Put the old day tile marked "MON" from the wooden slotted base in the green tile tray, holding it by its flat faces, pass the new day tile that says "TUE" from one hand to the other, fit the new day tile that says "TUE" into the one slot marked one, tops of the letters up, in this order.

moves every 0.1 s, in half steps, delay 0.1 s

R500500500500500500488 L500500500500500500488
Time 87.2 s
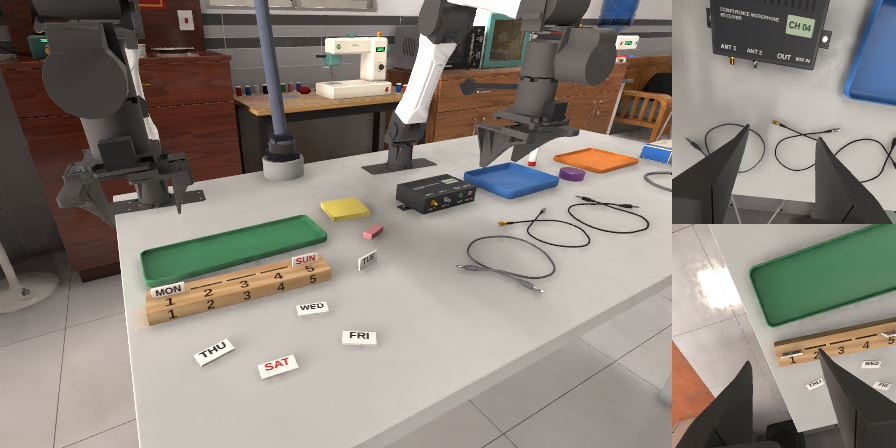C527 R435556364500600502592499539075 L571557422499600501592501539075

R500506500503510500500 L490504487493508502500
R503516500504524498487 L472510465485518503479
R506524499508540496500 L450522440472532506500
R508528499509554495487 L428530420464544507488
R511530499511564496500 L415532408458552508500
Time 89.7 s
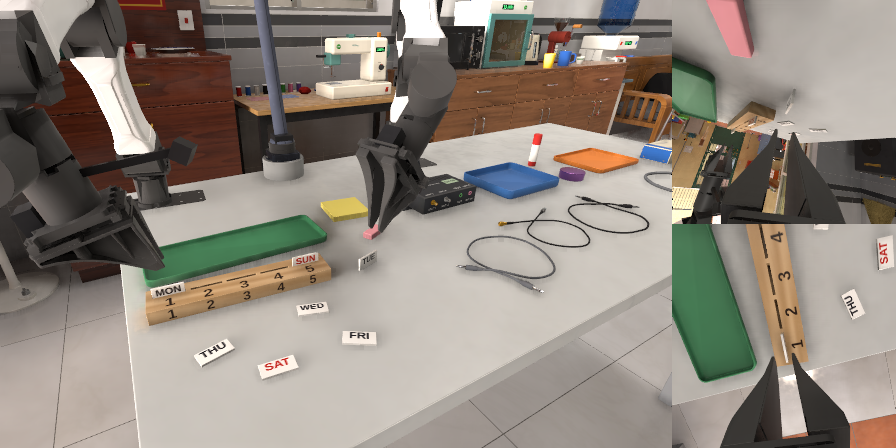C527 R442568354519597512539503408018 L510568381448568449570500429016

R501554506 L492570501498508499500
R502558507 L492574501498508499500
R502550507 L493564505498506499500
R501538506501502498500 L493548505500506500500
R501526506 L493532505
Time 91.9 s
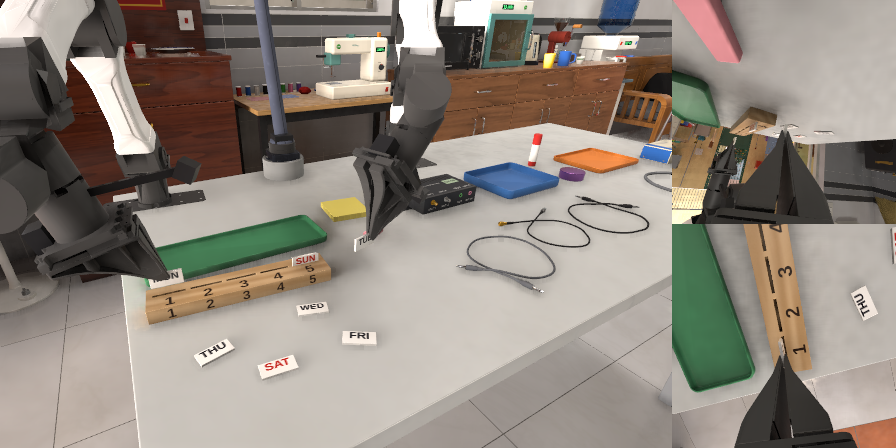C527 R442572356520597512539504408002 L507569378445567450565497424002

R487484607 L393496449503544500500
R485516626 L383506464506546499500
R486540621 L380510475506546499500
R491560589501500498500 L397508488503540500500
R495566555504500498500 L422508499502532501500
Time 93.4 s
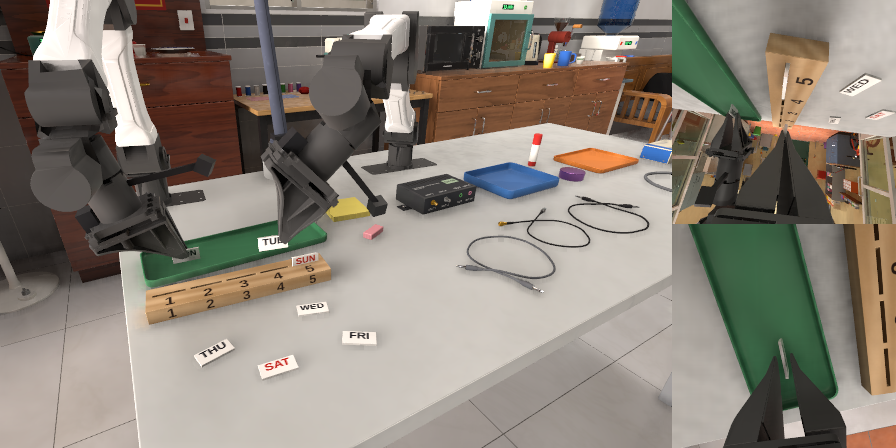C527 R438581382520597512539503408015 L477565367429567477527496404002

R503502505
R506482499500500497500
R509458495497500498500
R513434490497500495500
R522422482495502491500
R546432467502504481500
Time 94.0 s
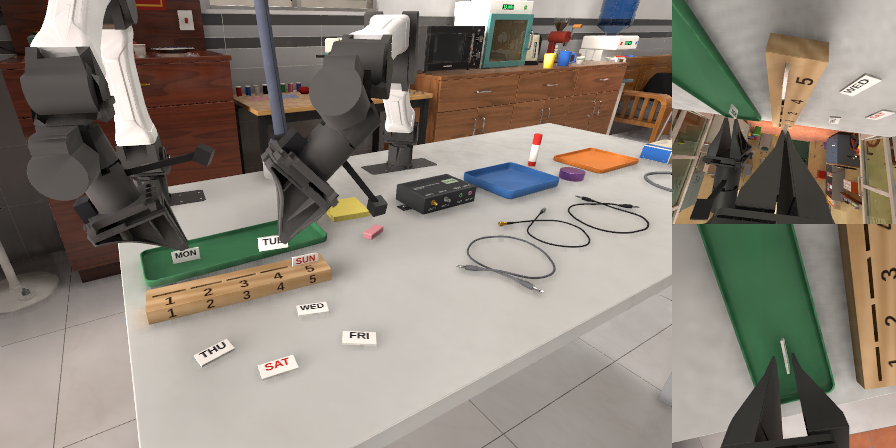C527 R439575381521597512539503408018 L477565367429567477527496404002

R571446454512506471500
R590458441517508465500
R598468437519508459500
R602474438518508458500
R601478442515508461500
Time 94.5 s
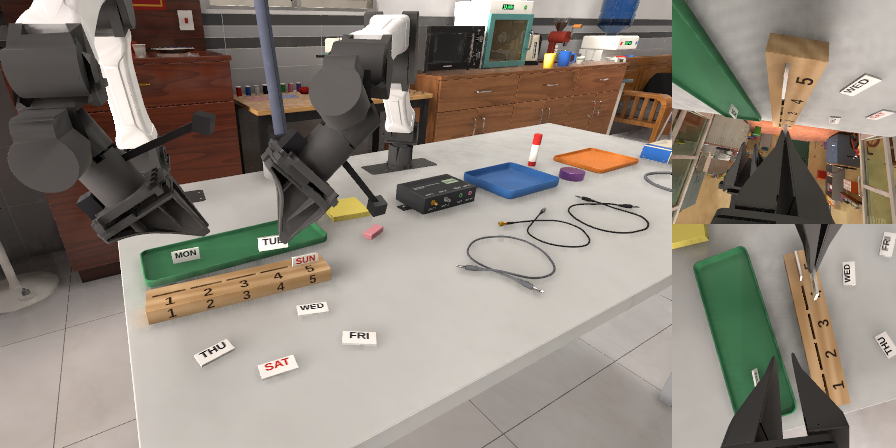C527 R454565371543589517535501406018 L477565367429567477527496404002

R585488460512506471500
R562498480509502482500
R538504494
hold
hold
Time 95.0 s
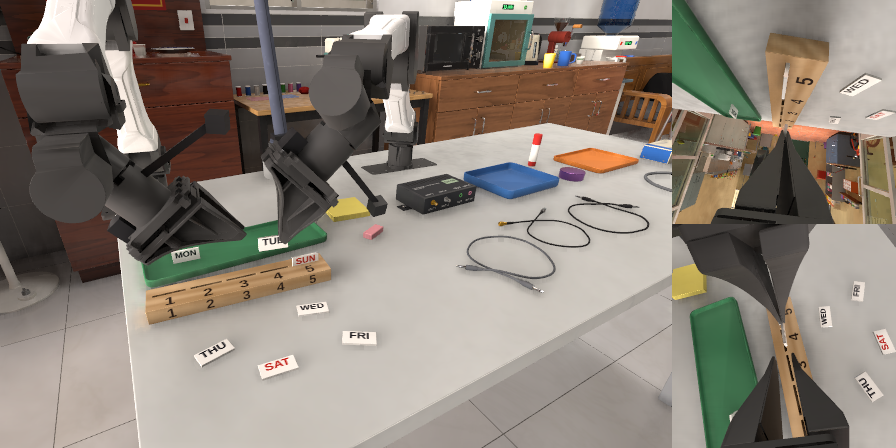C527 R467563365556580522533503406018 L477565367429567477527496404002

hold
R514510501500502500496
R523520506500502503500
R531528512502500504500
R533528516
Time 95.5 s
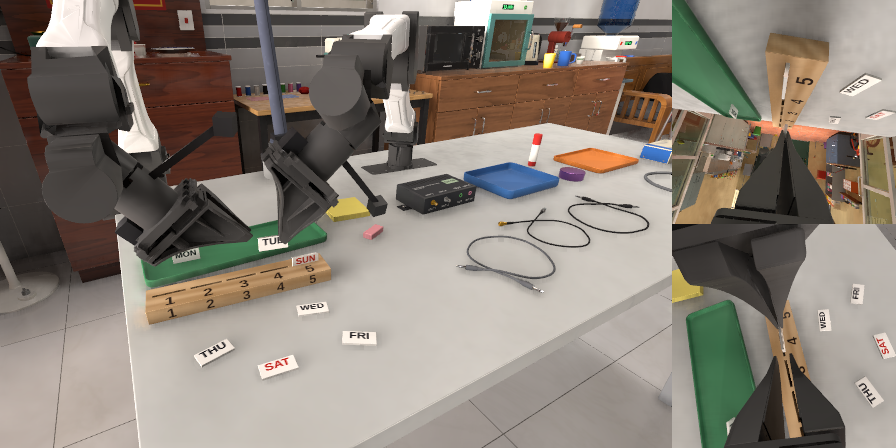C527 R469564365556580521532502405014 L477565367429567477527496404002

R529526512
R523522510502502504500
hold
hold
R502512504
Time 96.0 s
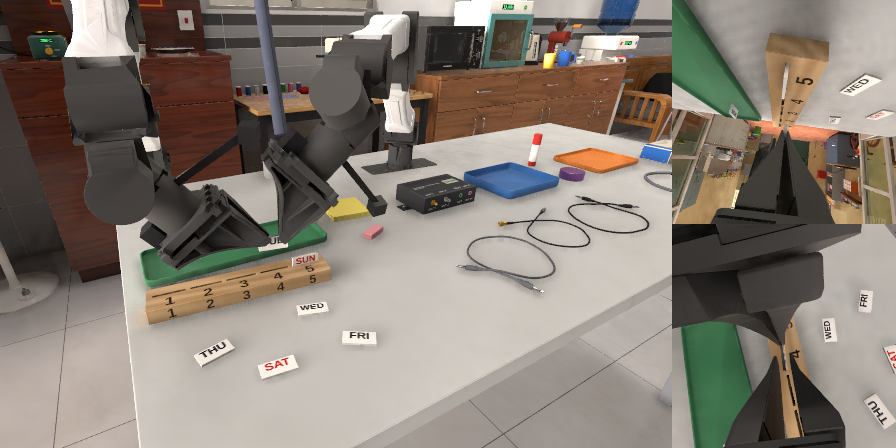C527 R474567367556580521532503405014 L477565367429567477527496404002

hold
R500510503502500501486
hold
hold
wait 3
L493508502502502501523
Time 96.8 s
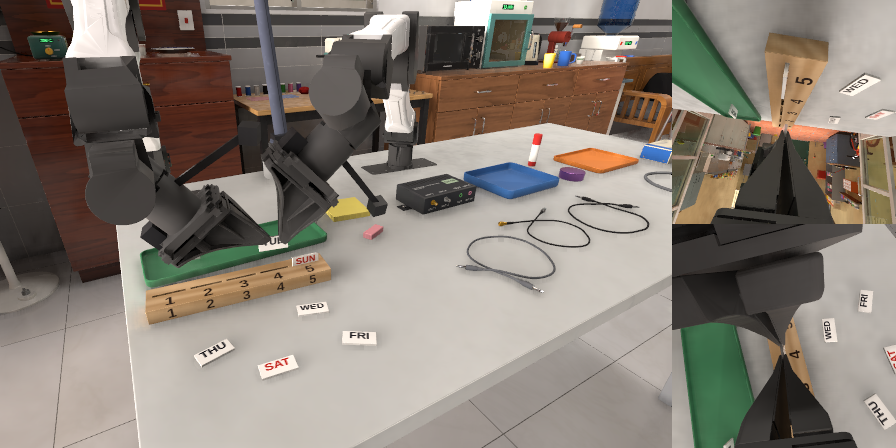C527 R474567367556580521532503405002 L477565367429567477527496404002

R498508503 L498504503
R481500495496500502500 L523492510
R463494486490500503500 L550476521500500500500
R431492471481498505500 L574460538
R401490461474498507500 L590442550
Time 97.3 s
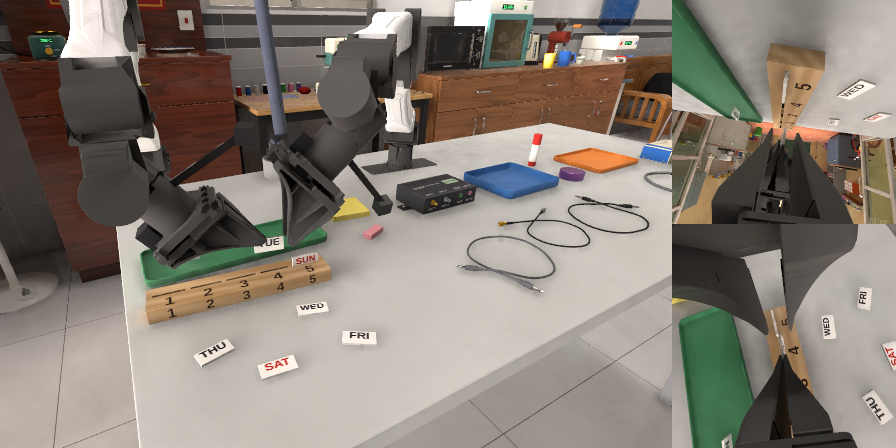C527 R471567365555581519532501405002 L481565369430567478527496404025

R382490459470496509500 L594432558
R375494465469496511500 L589434568
R377508469470494512500 L583444578
R384522473473494512500 L577456583500500503500
R414536480483494509500 L563468575
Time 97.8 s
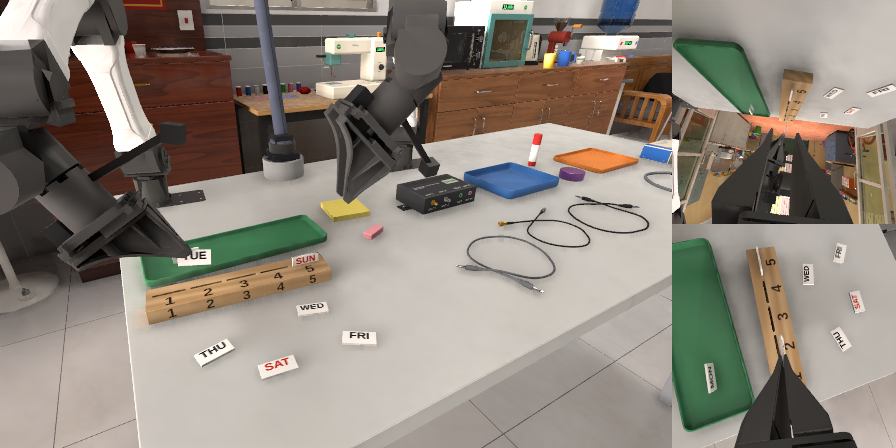C527 R448567357549587503535483408002 L500553381430567476528495404025

R448540492492496507500 L546476559
R474532497 L526482538
hold
hold
hold
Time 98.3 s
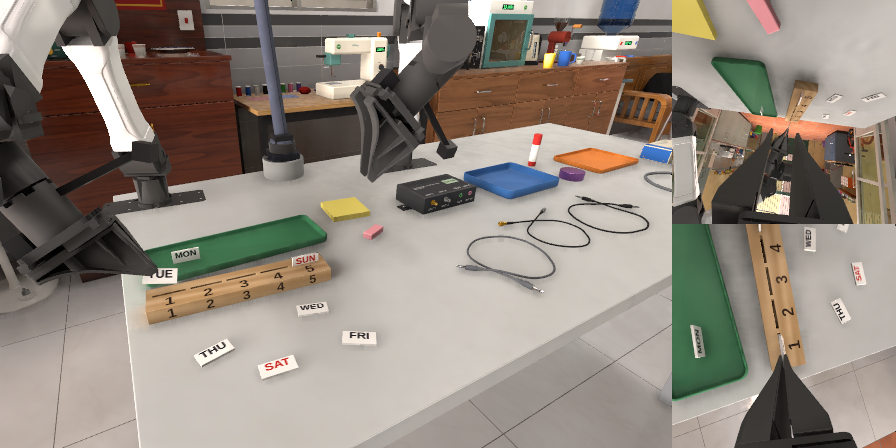C527 R439572355547588499538479410002 L507550389430567476529496404025

R503520505504500501500
R509524507
R508526506
R508522506
R506520505503498500500
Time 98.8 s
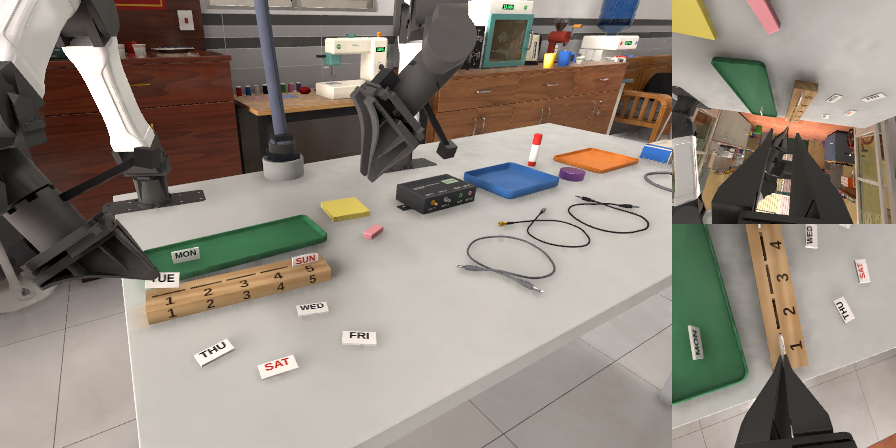C527 R440574355547588499538479410002 L508550389430567476529496404025

R505518507
R505510507500500500500
R502500507
R503502505505500504500
R503504505512500507500
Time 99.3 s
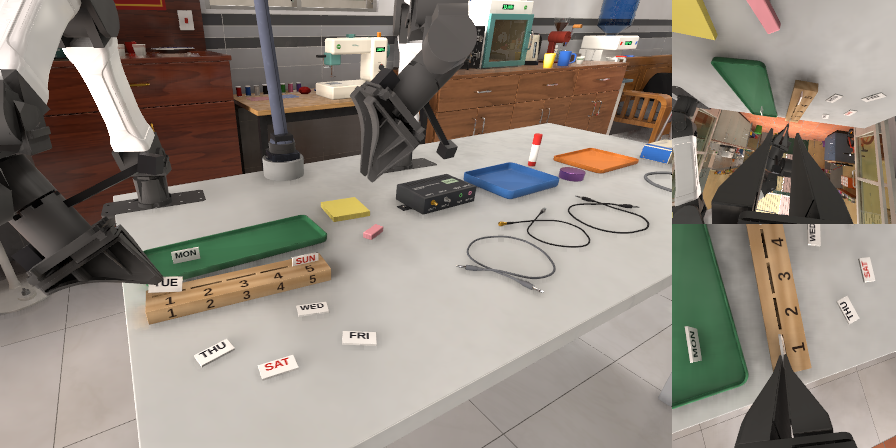C527 R441575356547588499538480410002 L508550389430567476529496404025

R506504502521500509500
R508504496524500511500
R511506496526498513500
R510508497524498511500
R508508496517500508500
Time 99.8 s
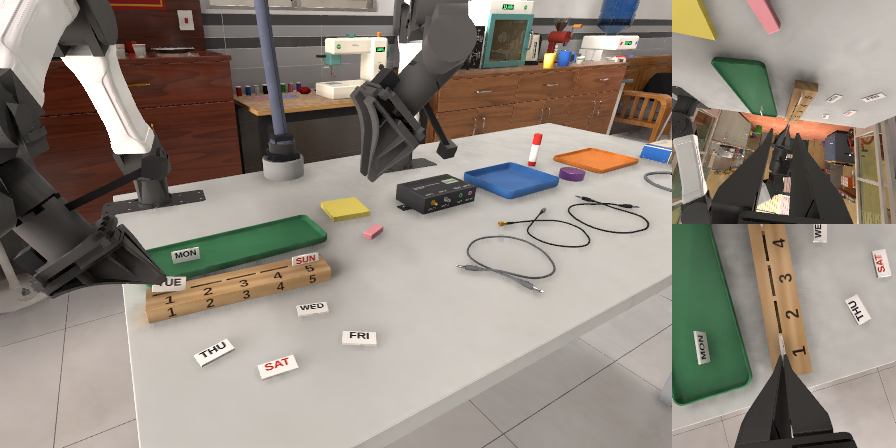C527 R442575356541590512539495408002 L508550389430567476529496404025

R505506497
hold
hold
R501504496508502493500
R498502493514502486500
R499504494516502480500
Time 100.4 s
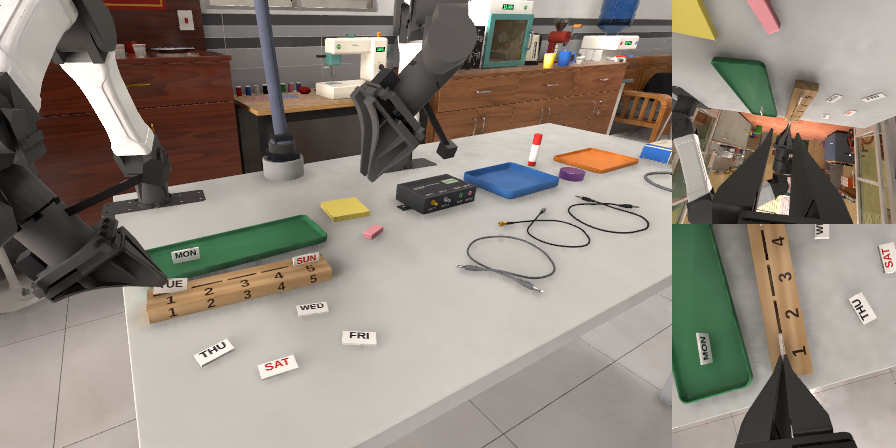C527 R442576356539590517539500408002 L508550389430567476529496404025

R498504496513502477500
R498506496510502477500
R498508496509500479500
R499510494505500484500
R499510494504500488500
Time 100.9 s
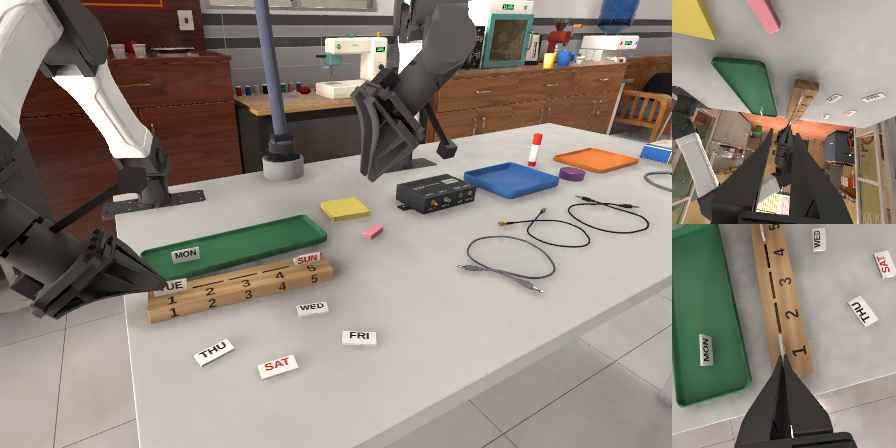C527 R442576355551583524538504408002 L508550389430567476529496404025

R499508494
hold
R498504496
hold
R498504496500500497520
hold
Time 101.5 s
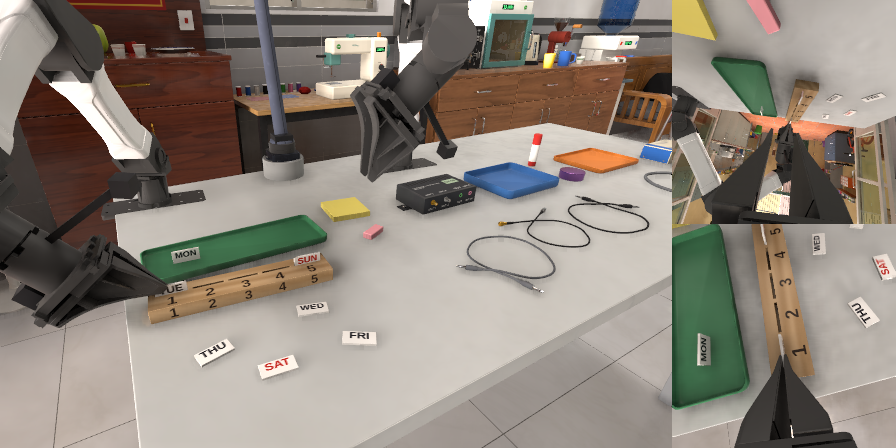C527 R442578355555579526539503408002 L508550389430567476529496404025

hold
R498504496501502498500
R499500494
R501482493498502499500
R499460492496500499500
R495438491493500509500
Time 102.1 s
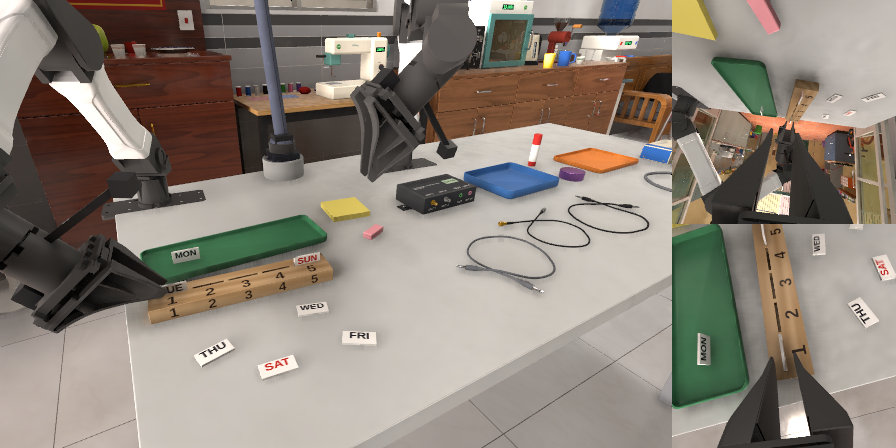C527 R442577355555579526539503408022 L508550389430567476529496404025

R489422489488498521500
R472414483480498538500
R462418480476498547500
R460428484477500548500
R461442488481502541500
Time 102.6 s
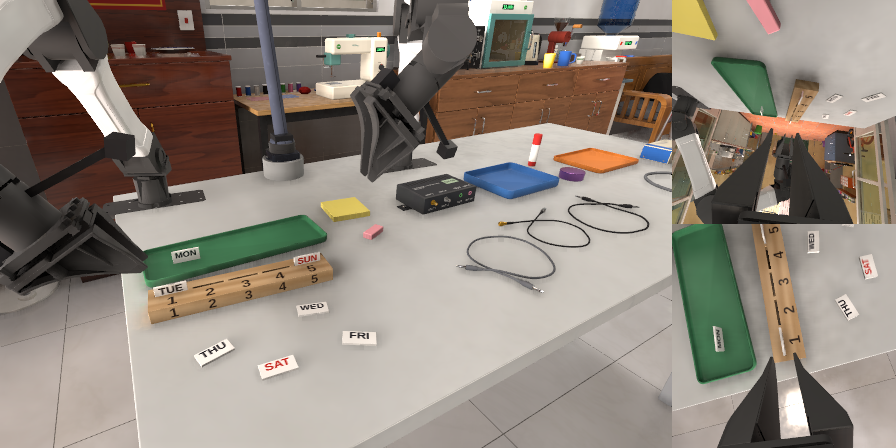C527 R439567353544587522539504408022 L508550389430567476529496404025

R473460492487502526500
R485474496492502514500
hold
R501484498
hold
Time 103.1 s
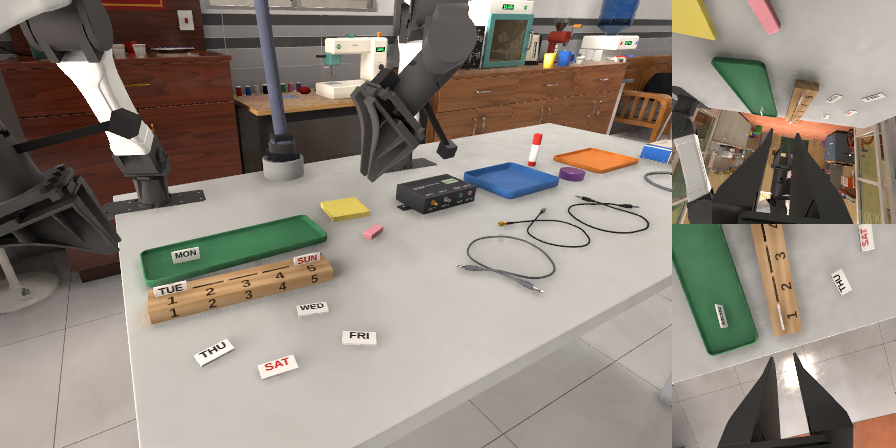C527 R432559351523596514538504407022 L508550389430567476529496404025

hold
hold
hold
hold
hold
